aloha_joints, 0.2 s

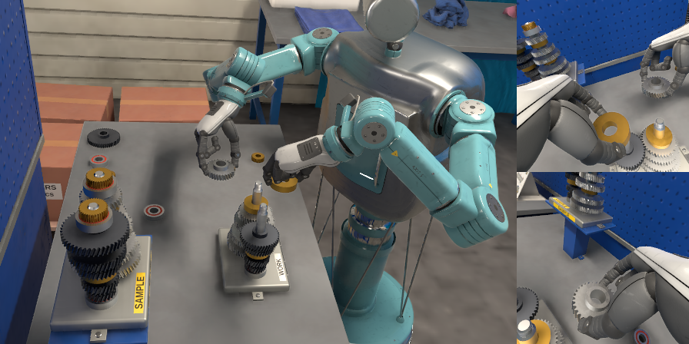R joints 84 17 -52 99 45 -91 75, 594 -10 224, 4 42 -91, 100 -9 1, 35, tips 16 12 125, 16 79 126, 6 45 63. L joints 88 42 -43 97 83 -85 37, 563 157 282, -15 -40 -91, -94 34 0, 29, tips 16 -16 124, 16 -75 125, 6 -45 63. Torso joints 219. Base. Camera 1165 768 879, -54 -62 -57, -79 61 10
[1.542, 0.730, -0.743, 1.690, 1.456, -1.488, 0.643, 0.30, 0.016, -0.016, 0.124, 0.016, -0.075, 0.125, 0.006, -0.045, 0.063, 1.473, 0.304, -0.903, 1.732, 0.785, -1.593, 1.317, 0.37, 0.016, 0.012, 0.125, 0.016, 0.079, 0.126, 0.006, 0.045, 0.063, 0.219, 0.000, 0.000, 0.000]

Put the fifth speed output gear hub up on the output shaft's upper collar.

[1.543, 0.730, -0.742, 1.691, 1.457, -1.488, 0.644, 0.14, 0.018, -0.041, 0.119, 0.018, -0.050, 0.119, 0.006, -0.045, 0.063, 1.517, 0.216, -0.913, 1.763, 0.793, -1.667, 1.374, 0.21, 0.018, 0.039, 0.120, 0.018, 0.052, 0.119, 0.006, 0.045, 0.063, 0.219, 0.000, 0.000, 0.000]
